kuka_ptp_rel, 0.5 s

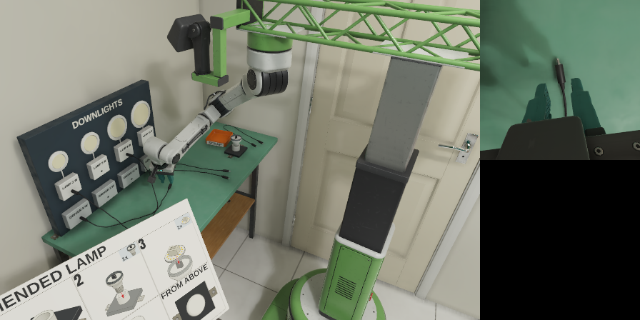R joints 32 58 -120 109 40 -96 155, 728 112 61, 16 -32 -93, -90 -44 0, 28. Torso joints 592. Base. Camera -165 960 961, 44 -71 -55, -84 -54 2

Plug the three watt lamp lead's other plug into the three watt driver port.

PTP_REL {A1 0.60, A2 -1.78, A3 -1.53, A4 -3.69, A5 -2.18, A6 2.89, A7 -1.53}
